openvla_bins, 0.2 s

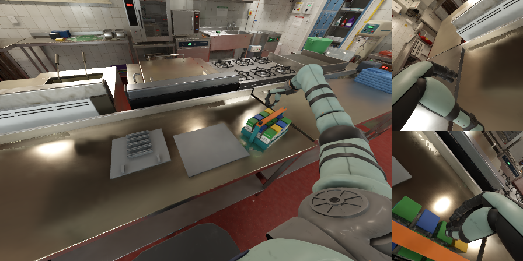R 391 -134 691, 0 76 65, -43 -58 69, 10, tips 12 30 105, 18 52 104, 3 51 103. L -618 89 216, -3 71 71, 88 35 -32, 81, tips 13 10 103, 18 -89 104, 3 -90 105. Base. Head -22 41. Camera 568, 4 -71 -70

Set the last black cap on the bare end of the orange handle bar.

129 129 129 128 128 128 0 128 128 128 128 128 128 128 128 128 130 127 128 128 128 128 255 128 128 128 128 128 128 128 128 128 128 95 128 128 128
